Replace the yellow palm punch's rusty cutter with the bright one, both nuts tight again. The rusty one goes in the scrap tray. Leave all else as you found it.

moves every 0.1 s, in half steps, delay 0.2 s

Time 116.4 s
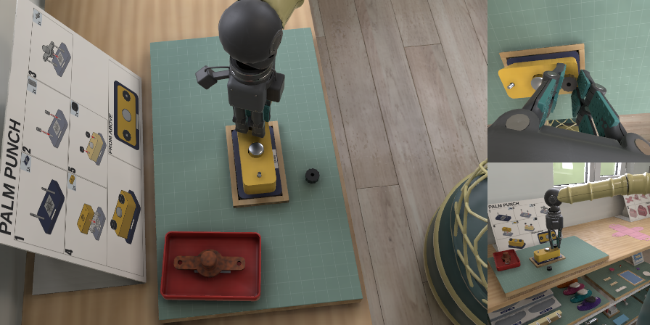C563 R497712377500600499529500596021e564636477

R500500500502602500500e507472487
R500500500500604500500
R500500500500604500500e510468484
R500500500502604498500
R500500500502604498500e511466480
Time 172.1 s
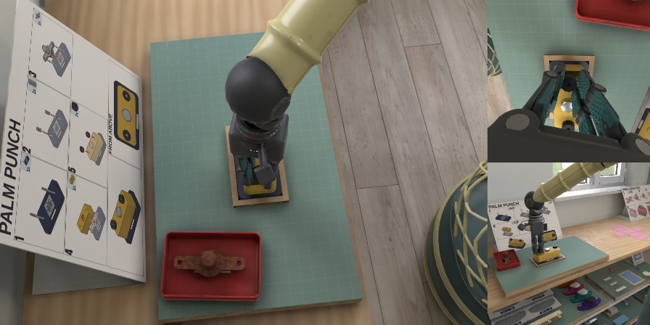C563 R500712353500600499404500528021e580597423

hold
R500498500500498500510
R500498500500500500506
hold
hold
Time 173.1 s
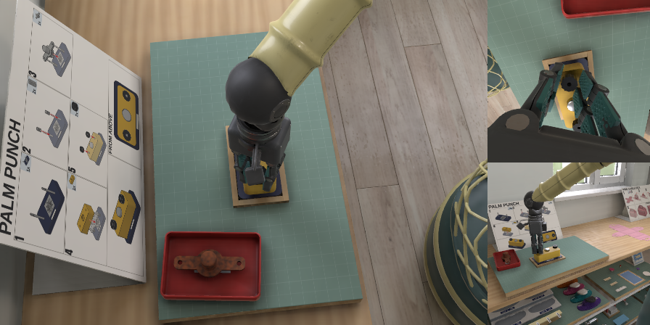C563 R500712353500600500405500530027e580597422

R500500498498392500500e470538555
R500500500498390500500e470542555
R500500502500390500500e471542549
R500500500500390500500
R502502498500392500500e475542540
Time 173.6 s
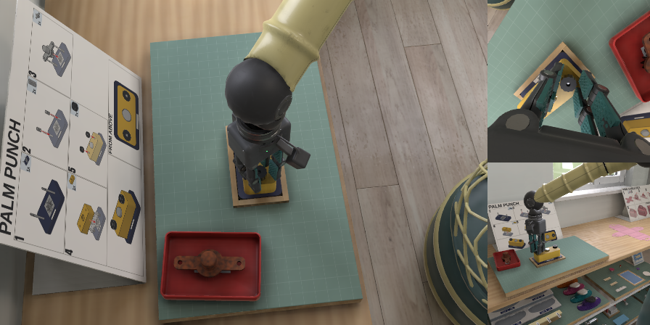C563 R500712353500600500425500434027e572607437

R500502498500392500500
R500500500498390500500e478544534
R500500498500390500500
R500500500500392500500e480542526
R500500500500392500500
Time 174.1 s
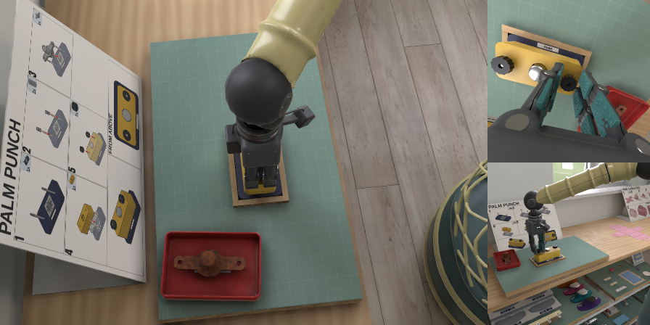C563 R500712353500600500530500405027e564620449

R500502502500392500500e483540523
R502500500500394500500
R500500498500396500500e486538517
R500500498500396500500
R500500500500396500500e489534514
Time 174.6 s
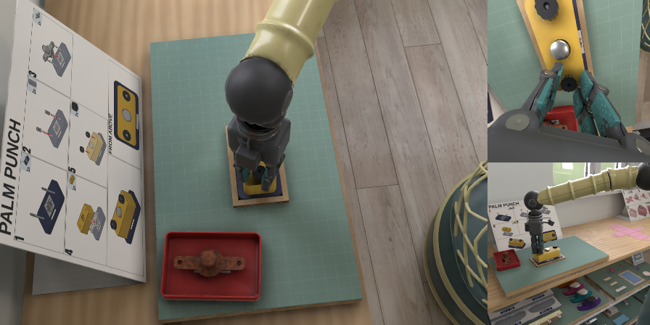C563 R500712353500600500597500477027e560631455

R502500500500396500500
R502500498500396500500e489532512
R500500498500396500500
R498502500500396498500e490530506
R500500500500396498500
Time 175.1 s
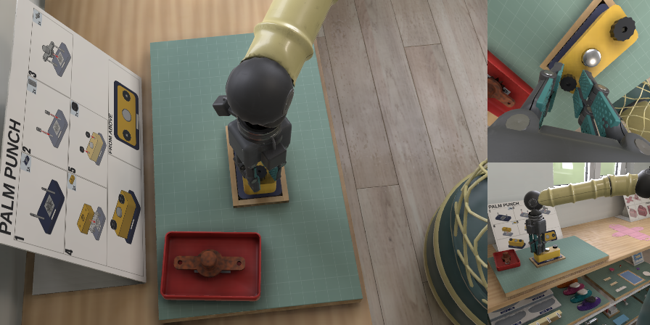C563 R500712353500600500579500561027e558638458

R500500500500396500500e494526509
R502500500498396500500e494528511
R502500500498416500500e494522507
R500500498500458500500
R500500498
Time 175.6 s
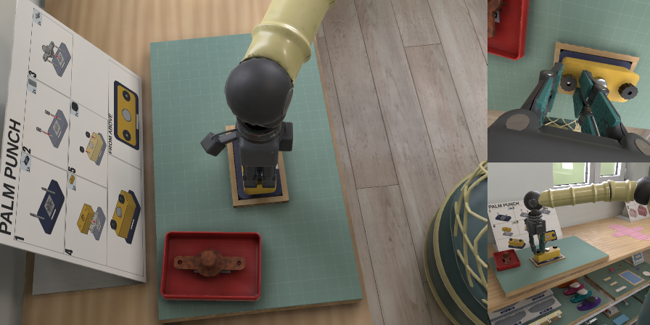C563 R500712353500600500492500600027e555645460

hold
R500500500500500500490
hold
hold
hold
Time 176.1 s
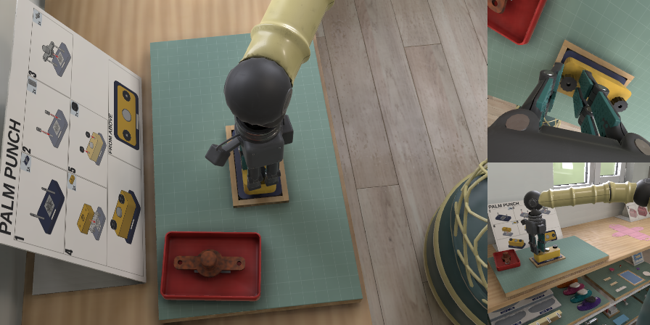C563 R500712353500600500473500596027e555646460

R500500500500520500500
R500500500500562500500e502490498
R500500500500594500500
R500500500500604500500e506476493
R500500500502604500500e508476493
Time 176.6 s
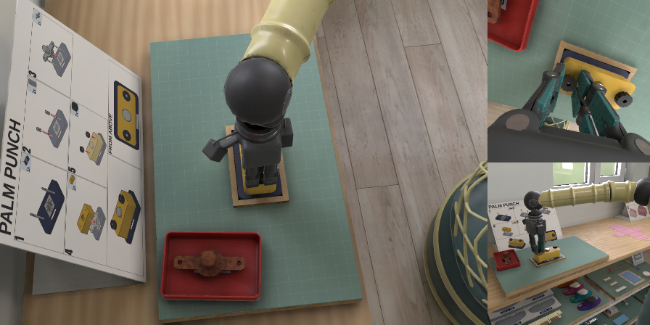C563 R500712353500600500494500600022e555645460

R500500500502604500500
R500500500502604500500e508470490
R500500500502604500500
R500500500502604500500e509472488
R500500500502604500500
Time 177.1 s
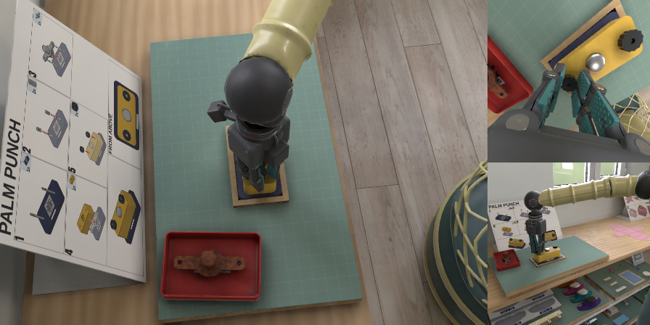C563 R500712353500600500580500559022e558638458

R500500500500604500500e511468486
R500500500500604500500
R502500500500604500500e512466482
R502500500502604500500
R502500498500604498500e513466478
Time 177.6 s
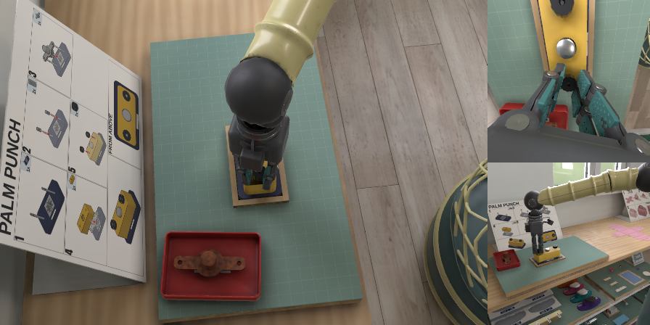C563 R500713353500600500594500465022e561629454

R500500498500606498500e513468476
R500500498502608500500e516464473
R500500500502610500500
R500500500502610500500e522458466
R502500500502610500500
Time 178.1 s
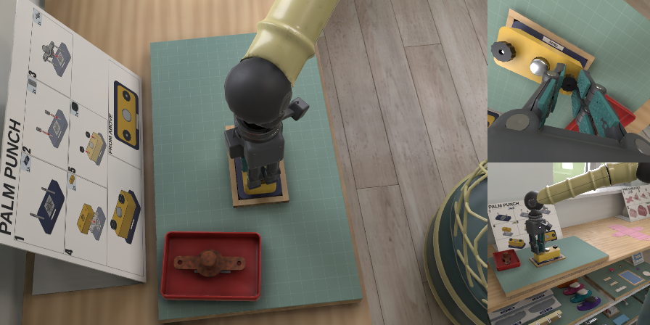C563 R500713353500600500510500400022e566617447

R500500498502608498500e523458458
R500500498502608498500
R500498498502610500500e527462453
R502498498502610500500
R502498500500610500500e530462447
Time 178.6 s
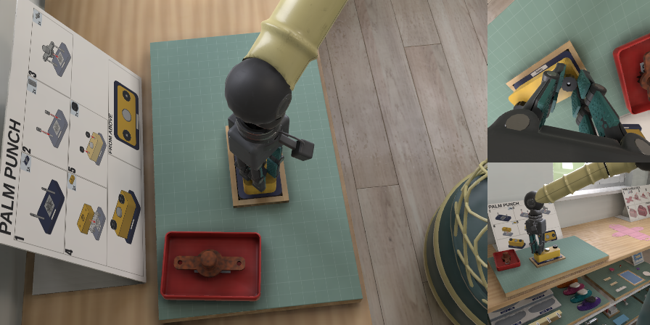C563 R500713353500600500419500442022e573605436

R502498500502610500500
R500498500502608498500e529470441
R500498498502576498500
R500498500500530500500
hold
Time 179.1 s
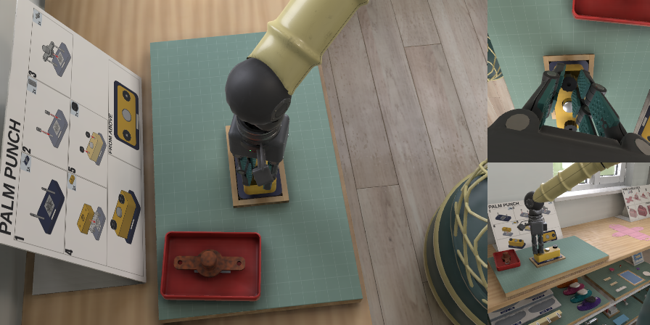C563 R500713353500600500408500539022e580597422

hold
R500498500500500500510
R500498500500500500506
hold
hold
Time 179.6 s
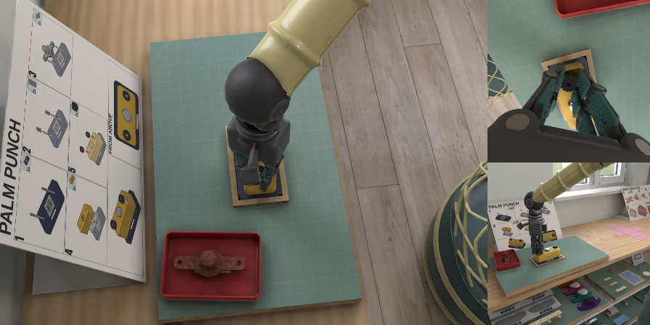C563 R500713353500600500411500545032e580597421

R502500498500486500500
R502500498500444500500e483516531
R500500500500406500500
R498502502500392500500e469534559
R500502500500392500500
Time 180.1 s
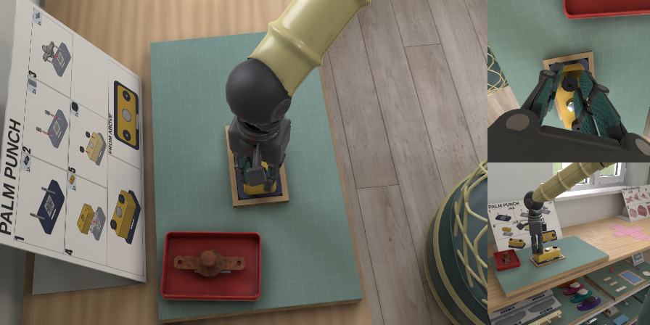C563 R500712353500600500404500527028e579598424

R500500500498392500500e470540555
R500498500498390500500
R500500500500390500500e474542545
R500500498500390500500
R500502498500392500500e475544538
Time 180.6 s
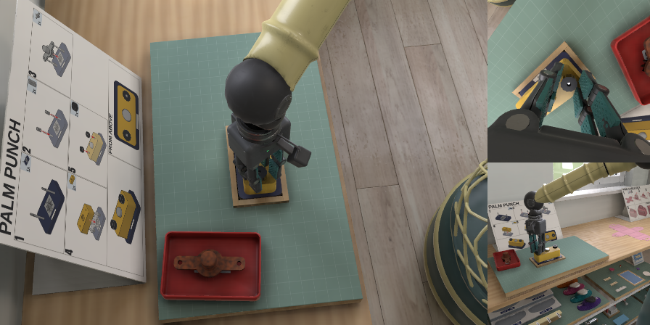C563 R500712353500600500436500423028e569610441

R500502500500392500500
R500500500500390500500e479542532
R500498498498390500500
R502502500498394500500e482540527
R502502500500396500500
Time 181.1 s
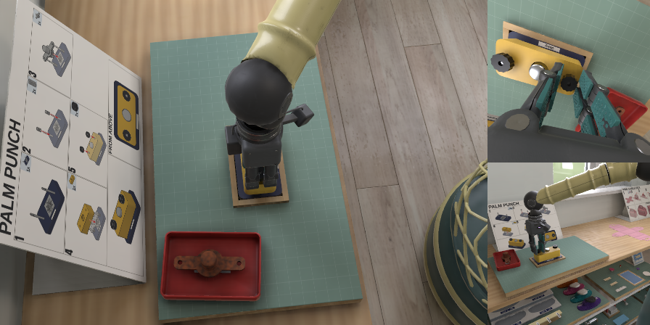C563 R500712353500600500534500406028e563622450

R500500500500396500500e486538519
R500500498500396500500
R500502500500396500500e486536515
R500500500500396500500
R500500500500396500500e489534514
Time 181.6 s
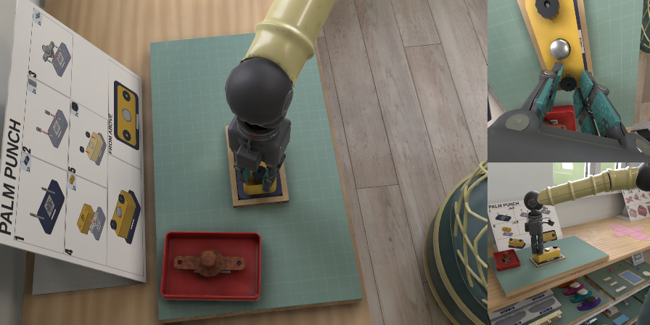C563 R500713353500600500595500469028e560630455

R500498498500396500500
R500500500500396500500e489532512
R500500500500396500500
R502502500500396500500e492532510
R500500498500396500500
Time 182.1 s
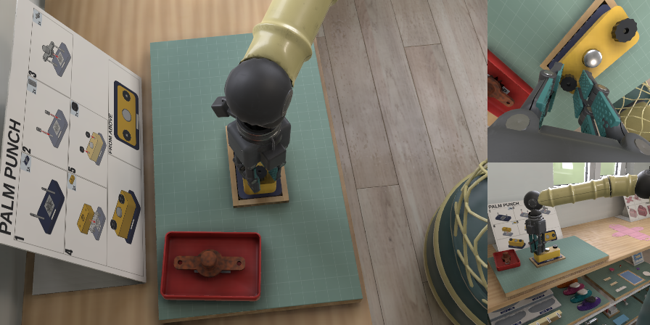C563 R500712353500600500578500563028e557638458

R500500500500396500500e492528507
R500498498500396500500
R500500500500420500500e495520505
R500502500500462500500
R500502500500490500500
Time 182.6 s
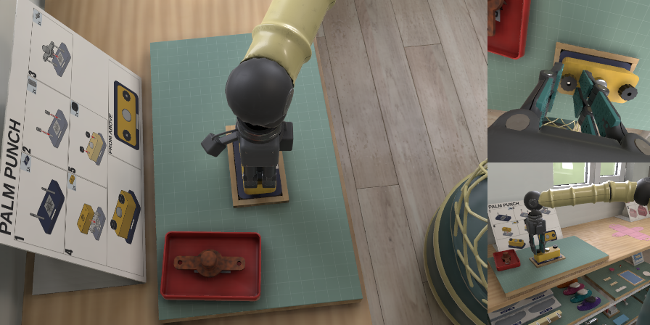C563 R500712353500600500482500598028e555647460

hold
R502498498500500500486
hold
hold
hold
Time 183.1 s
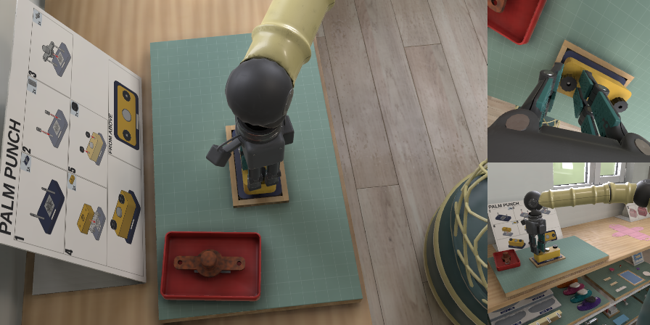C563 R500713353500600500473500596027e555647460

R500498500500524500500
R500498500500568500500e503486497
R500498500500596500500
R500498500500602500500e507476495
R500500500500604500500
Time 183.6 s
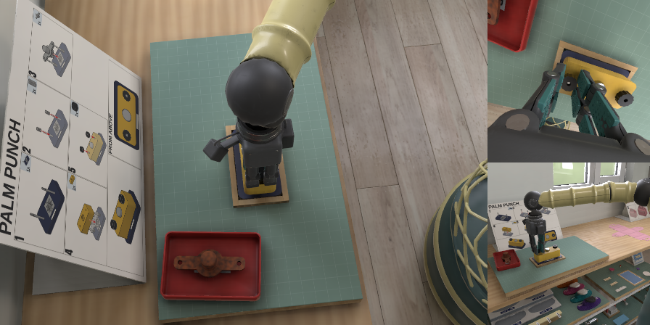C563 R500713353500600500506500600021e556644460

R500500500500604500500e508472492
R500500500502604500500e508474492
R500500500502604500500
R500500500502604500500e510470490
R500500500502606500500
